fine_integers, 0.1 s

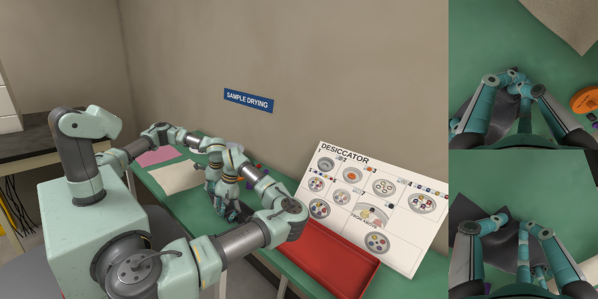R 427 -2 19, -14 4 -99, -27 96 8, 17, tips 0 -38 147, 4 -1 148, -6 4 149. L 501 145 6, 8 14 -99, 46 87 16, 7, tips 0 -22 131, 6 1 138, -4 4 138. Base. Camera -9 -499 616, 59 68 -44, 76 -65 3
42714,-157,1860,4252,-29731,-902,1686,0,-3783,14680,437,-97,14798,-588,376,14882,50148,14518,569,7449,30011,2408,663,0,-2203,13105,589,126,13814,-431,403,13785,0,0,0

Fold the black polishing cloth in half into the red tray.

42660,-237,1354,4294,-29659,-916,2135,0,-1882,14080,-2063,-1197,12998,1712,-1023,13082,50171,14499,359,7442,30036,2434,1070,0,-1988,13311,-811,426,12914,1074,575,12873,-5,14,2
